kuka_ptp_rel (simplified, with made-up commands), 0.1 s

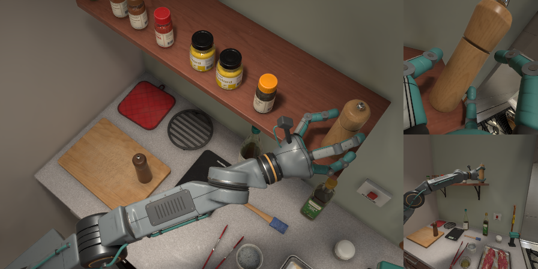R joints 29 34 36 19 16 64, 750 -363 1619, 91 -40 13, -41 -91 1, 86, tips 0 -55 147, 42 25 146, -41 26 146. Torso joints 578. Camera 291 -429 2341, 32 33 -89, 71 -70 -1

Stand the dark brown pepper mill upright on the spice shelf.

GRIP(85.1)
